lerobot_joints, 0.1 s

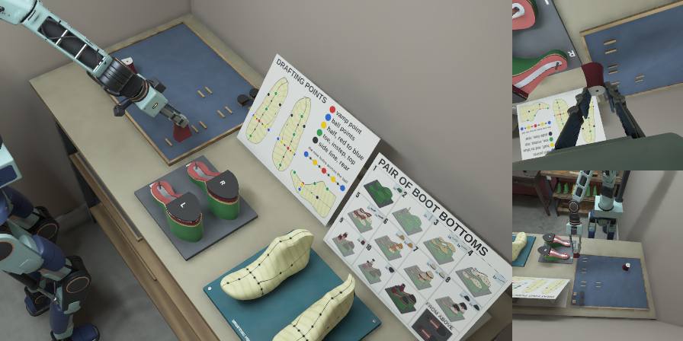R joints 23 21 -10 118 62 23 -86, 533 -221 171, 54 0 -84, 1 100 0, 33. Torso joints 412. Base. Camera 8 -1260 1323, 39 50 -77, 79 -61 1
{"j1.pos": 23.4, "j2.pos": 21.4, "j3.pos": -10.0, "j4.pos": 118.5, "j5.pos": 61.6, "j6.pos": 23.0, "j7.pos": -85.7, "grip.pos": 24, "t1.pos": 412.4, "forward.pos": 0.0, "left.pos": 0.0, "turn_left.pos": 0.0}

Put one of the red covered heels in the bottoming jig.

{"j1.pos": 29.6, "j2.pos": 19.3, "j3.pos": -10.9, "j4.pos": 121.7, "j5.pos": 62.9, "j6.pos": 26.3, "j7.pos": -93.2, "grip.pos": 15, "t1.pos": 412.4, "forward.pos": 0.0, "left.pos": 0.0, "turn_left.pos": 0.0}
